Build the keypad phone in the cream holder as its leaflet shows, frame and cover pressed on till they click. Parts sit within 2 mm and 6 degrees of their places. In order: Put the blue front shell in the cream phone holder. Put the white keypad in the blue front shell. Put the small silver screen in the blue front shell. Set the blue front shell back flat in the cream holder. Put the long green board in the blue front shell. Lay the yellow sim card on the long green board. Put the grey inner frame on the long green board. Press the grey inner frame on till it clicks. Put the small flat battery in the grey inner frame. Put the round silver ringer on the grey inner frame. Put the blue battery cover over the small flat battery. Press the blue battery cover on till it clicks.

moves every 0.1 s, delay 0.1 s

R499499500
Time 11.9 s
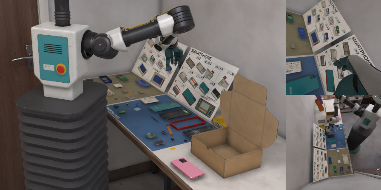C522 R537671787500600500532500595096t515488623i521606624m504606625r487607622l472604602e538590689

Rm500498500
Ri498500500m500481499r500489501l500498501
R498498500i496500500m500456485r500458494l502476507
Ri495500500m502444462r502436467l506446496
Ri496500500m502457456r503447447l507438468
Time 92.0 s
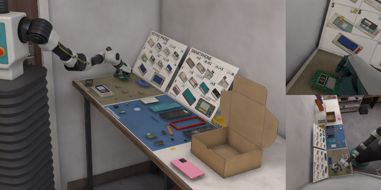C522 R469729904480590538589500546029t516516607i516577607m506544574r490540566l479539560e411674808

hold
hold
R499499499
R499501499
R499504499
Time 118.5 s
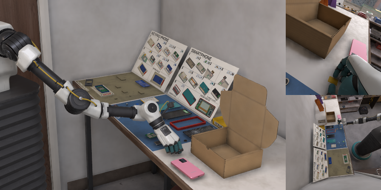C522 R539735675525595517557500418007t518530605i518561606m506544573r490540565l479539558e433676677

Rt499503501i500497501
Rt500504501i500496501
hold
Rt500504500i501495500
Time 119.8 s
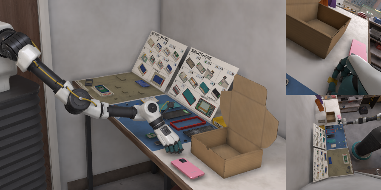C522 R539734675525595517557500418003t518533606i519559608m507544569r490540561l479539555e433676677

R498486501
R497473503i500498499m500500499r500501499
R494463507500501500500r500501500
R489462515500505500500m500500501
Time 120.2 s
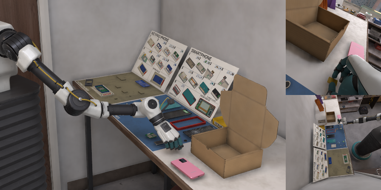C522 R539726676525595517556500417003t518533606i519559608m507544567r490541559l479540554e432675672

R483470525500510501500m500500501
R480481534500515501500
R478491539499519500500
R476498541499521500500i500497498
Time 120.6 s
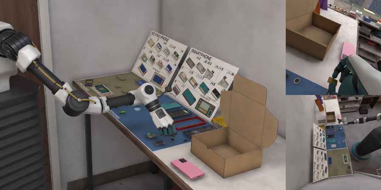C522 R532718687527595512541500409003t518533606i519559608m507544568r490542560l479540554e431678678

R475499542500521500500t500503499i500496498
R475498542500521501500m500500499
R475498541500522501500l500501499
R476498541500522501500r500500499
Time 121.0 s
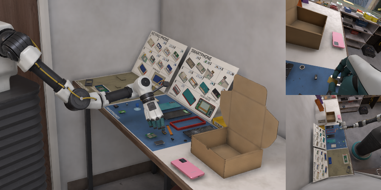C522 R522718703529596504513500401003t518533607i518558608m507544567r490542560l479540554e430679697

R476498540500521500500
R479498536499518500500
R482498528499515500500i501497499
R489498517500509500500r500500501l501499501
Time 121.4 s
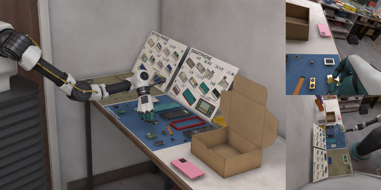C522 R514718716529596496488499401003t518533607i518558608m507544567r490542559l478541553e429675712

Rm500500501
hold
hold
R498498500
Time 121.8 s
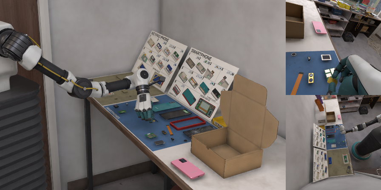C522 R513719718529596495485499401003t518533607i519558608m507544568r490542560l479540554e429674714

hold
B501503506
B502508517
B503514530
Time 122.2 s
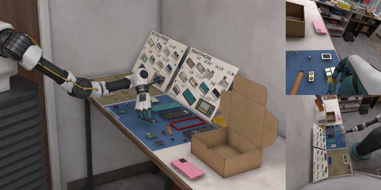C522 R513719722529596496487500401003t518533607i519558608m507544568r490542560l479540554e428675717

B504520542
B505526553
B506531562
B506534570
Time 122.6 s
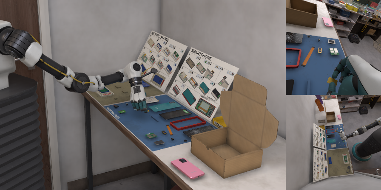C522 R503719758529596500502500400003t518533607i519558608m507544568r490542560l479540554e420675740

B506536574
B506537577
B506538578
B506537576
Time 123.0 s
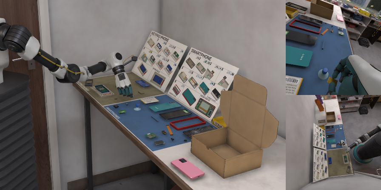C522 R479719806528596507525499403003t518533607i519558608m507544568r490542560l479540554e403675770

B506534571
B505531563
B504527555
B504521544
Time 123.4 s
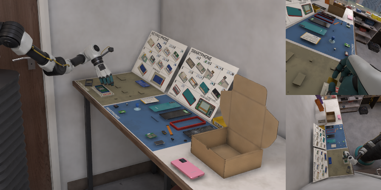C522 R450719842527596512543499410003t518533607i519558608m507544568r490542560l479540554e383675792

B503515533
B502509520
hold
hold
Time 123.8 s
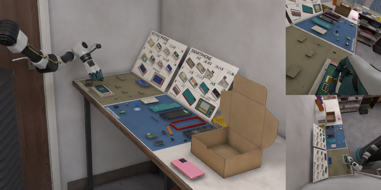C522 R439719853526596514549499413003t518533607i519558608m507544568r490542560l479540554e375675798

hold
R498497500
hold
hold
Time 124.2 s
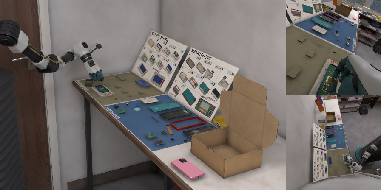C522 R439719853526596514549500413003t518533607i519558608m507544568r490542560l479540554e375675799

hold
hold
R498507500
R497515501
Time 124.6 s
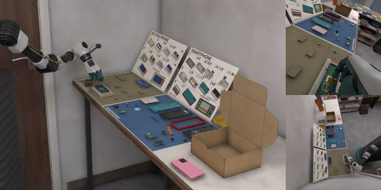C522 R439719853526596514549500413003t518533607i519558608m507544568r490542560l479540554e375674799

R497521501
R498519500
R498512499
R499504498
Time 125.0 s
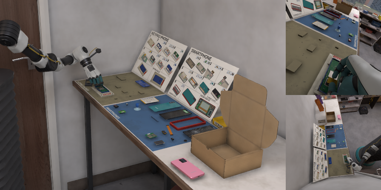C522 R439727854526596514549499413003t518533607i519558608m507544568r490542560l479540554e374674800

R499499498
hold
hold
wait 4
R498499499
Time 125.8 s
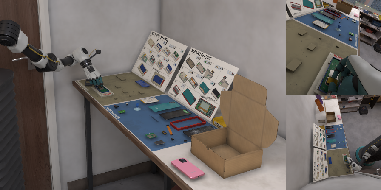C522 R439727854526596514549500413003t518533607i519558608m507544568r490542560l479540554e374674800

R499501499501500500500
R499503499502501499500
R499503498
hold
R499499499
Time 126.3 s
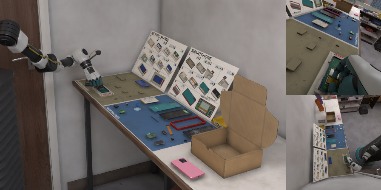C522 R439729853527595515548501412003t518533607i519558608m507544568r490542560l479540554e373675799

hold
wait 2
R499498499501501500500
hold
R499498499500501500500
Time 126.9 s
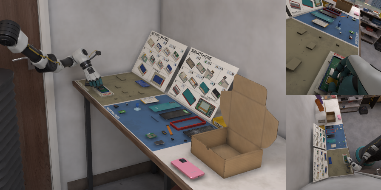C522 R439729854527595516547501412003t518533607i519558608m507544568r490542560l479540554e373674799

hold
hold
R499498499
hold
hold
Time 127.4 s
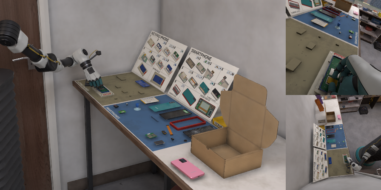C522 R439729854527595515547501412003t518533607i519558608m507544568r490542560l479540554e373674800

Rt500502499i500499499
Rt499500500i500499500
Rt500498500i500502500
Rt500497500i500503500
Ri500504500
Rt500501500m500500503r500500502l500500502
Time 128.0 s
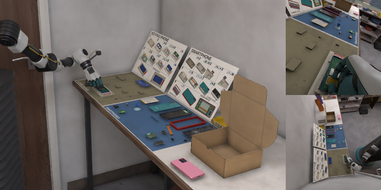C522 R439729854527595515547501412006t518531607i519560608m507544568r490542560l479540554e373674800

R496491499499500498500i499501500m500500505r500498503l500499504
R491481499497500495500r500498503
R485473500494499491500m500500503r500499503
R481471499492499489500m500500502l500500502
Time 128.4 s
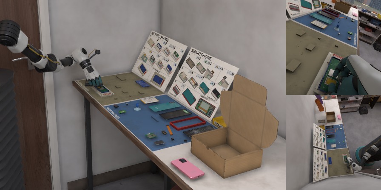C522 R436724853532594512547495412006t518532607i518562608m507544573r491540563l479539558e371675800

R483477499494500490500r500500502
R490487499497500494500
hold
hold
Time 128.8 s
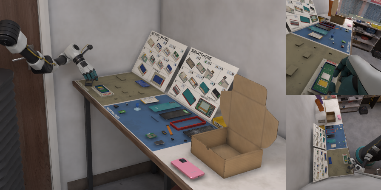C522 R432718853541591507547486413005t518532607i518562608m507544574r491540565l479539560e368677800

Rr499501501
hold
hold
R495499502500493499500t499488499i499511499
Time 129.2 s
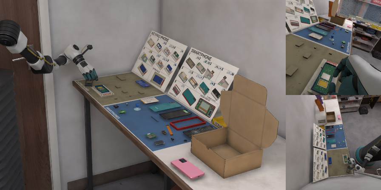C522 R433718853541591507547486413005t518532607i518562608m507544574r490540566l479539560e368677800

R492500506501486498500t498484500i498516499
R489501508501481497500t497486500
R489499508502480496500t499492501
R488500509502479496500t500497500
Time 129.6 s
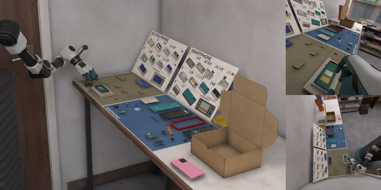C522 R429719857541590517564485425028t515517607i516578607m507544574r490540566l479539560e365684793

R488500509502478497500
R488500510502478497500
R489500509503478497500
R489500509503478498500
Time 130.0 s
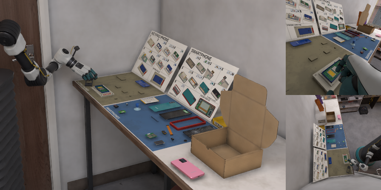C522 R425720862537587532584484449030t516516607i516578607m507544574r490540566l479539560e362691784

R489500509504478498500
R489500510504479498500
R489501509504479498500
R489500509503478498500
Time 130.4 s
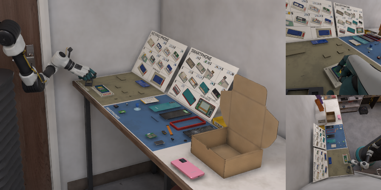C522 R421720866528585544594484471030t516516607i516578607m507544574r490540566l479539560e361695775

R490500509504479498500
R491500509504481499500
R492500507503484500500
R495498504502490500500
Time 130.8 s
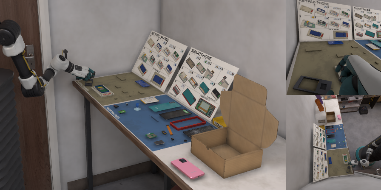C522 R417721869517583554598483495030t516516607i516578607m507544574r490540566l479539560e362697768

hold
hold
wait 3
R500499500
hold
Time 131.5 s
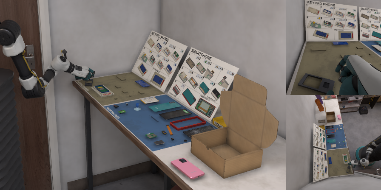C522 R416721870515582555599483499030t516516607i516578607m507544574r490540566l479539560e363698767

hold
hold
R501503507497499503500
R503509516494498506500
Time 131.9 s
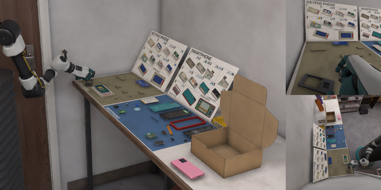C522 R417722871514583554599484499030t516516607i516578607m507544574r490540566l479539560e363697768

R506513524492497509500
R506514526491497510500
R505513523493497509500
R503511516495498507500
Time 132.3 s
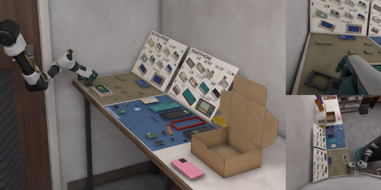C522 R419728880501589545600497504030t516516607i516578607m507544574r490540566l479539560e366691781

R501506507497499504500
hold
hold
hold
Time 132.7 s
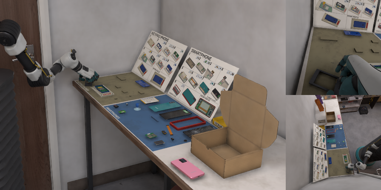C522 R419730882498591542600500505030t516516607i516578607m507544574r490540566l479539560e366689784

hold
R500500500
R499502500
R499504499
R499504499
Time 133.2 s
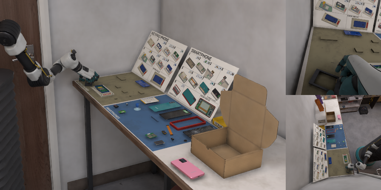C522 R419731882498591542600500505030t516516607i516578607m507544574r490540566l479539560e366689785

R499504499
R499503500
hold
hold
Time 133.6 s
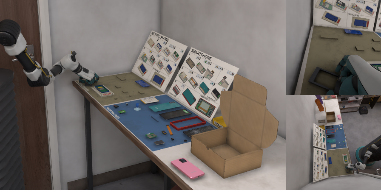C522 R419733882498591542600500505030t516516607i516578607m507544574r490540566l479539560e366689785

hold
Rt500505499i500495500
hold
Ri501495500
Rt501503500i501495500
Rt500499500i500499500
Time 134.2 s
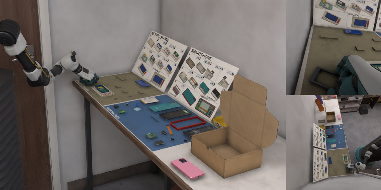C522 R419733882498590542600500505024t516519607i517573608m507544574r490540566l479539560e366689785

Rt500502500i500497499m500500498r500500498l500500498
Rt500504499i500496498m500500497r500500497l501500497
hold
Rt500505499i501495499m500500497r500500497l501501497
Rm500500497r500500497
Rm500500497l500500498
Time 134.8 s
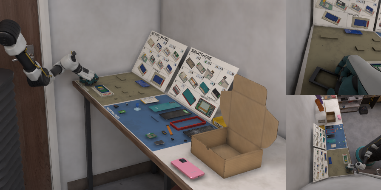C522 R419733882498591542600500505024t516520607i517573608m507544570r490540563l479540556e366689785

Rm500500497r500500497l500500498
R499493498
R500483497m500500497r500501497l500501498
R505472492500499500500
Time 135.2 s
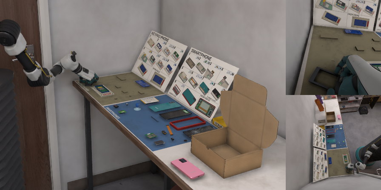C522 R419731882498591542600500505024t516520607i517573608m507544567r490540559l478540554e366689784

R511465484500496500500m500500497r500501498l500501498
R518471471499492500500
R526483459499486500500
R531494451499482500500m500501499r500501499l500501499
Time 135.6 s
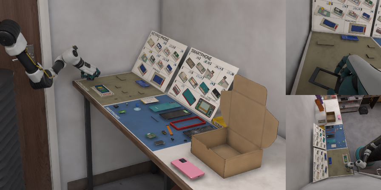C522 R424721875495591542599500512024t516520607i517573608m507544564r490541557l478541552e376691773

R533497449499480500500
R531497451499480500500t500504499i500496499
R530499453499480500500r500501499
R523503462499484500500i500495498
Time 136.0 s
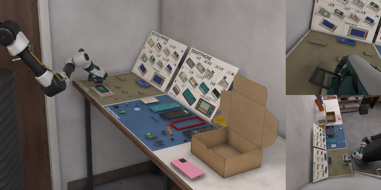C522 R437721855485591538593500537024t516520607i517573608m507545563r490542557l478542551e400683747

R514510476499490500500t500506498i501494498
R505512490
R501508497t500504499i500496499
Rt500503499m500500502r500500502l501499502
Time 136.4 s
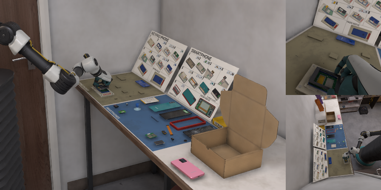C522 R442725847480592534588501548024t516520607i516573608m507545563r490543556l478542551e405678740

Rm500499503r500499503
Rm500499504l501499503
Rr500499502
R499500500
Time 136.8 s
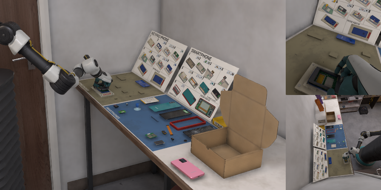C522 R442725847480592535588501548024t516520607i516573608m507544566r490542559l479541553e405678740

R499502500499500499500
R499504500
R499503500
R498502501
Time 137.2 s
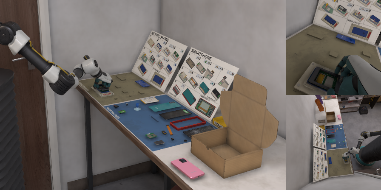C522 R443727847481592534588500548024t516520607i516573608m507544567r490541560l479541554e404679741

R498500502501500500500
R498501501504500502500
R499502500506500503500
R500502498505500503500
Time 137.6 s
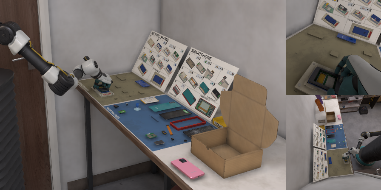C522 R442728848480591536588500548024t516520607i516573608m507544567r490541560l479541554e404679740

hold
hold
R499499500
hold
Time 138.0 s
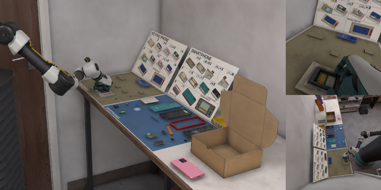C522 R442728847478589539588501548024t517520607i517573608m507544568r490541560l479541554e404679739

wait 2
Rt500502499i501497499m500500501r500500501
Rt500501500i500499500m500500501r500500501
Rt500499500i500501500m500500499r500500499
Rt499497500i499502500m500500499r500500499
hold
Rt500499500i500502500
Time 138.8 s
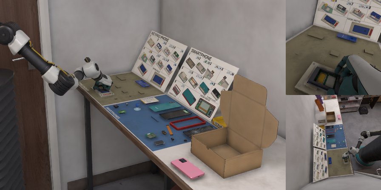C522 R442728847478589539588501548027t516517607i516575608m507544567r490541560l479541554e404679739

Rm500500503r500500502l500500502
R499495500m500500505r500500503l500498503
R499493500m500500506r500500504l500499504
R499494500l500499503
Rm500500503
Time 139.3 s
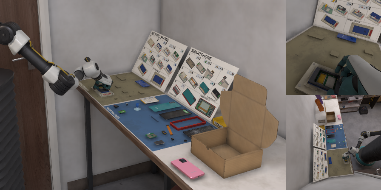C522 R442727847478589539588501548027t516518607i516576608m507544572r490541563l478539558e405678739

Rr500500502l500500501
hold
Rl501500501
Rr500499501
Rt500505500i500495500
hold
Ri500495500
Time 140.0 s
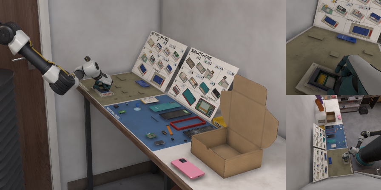C522 R442727847478589539588501548022t516521607i516572608m507544574r490540566l479539560e405678739

Ri500496500
hold
Rt500501500
Rt500499499i500498499
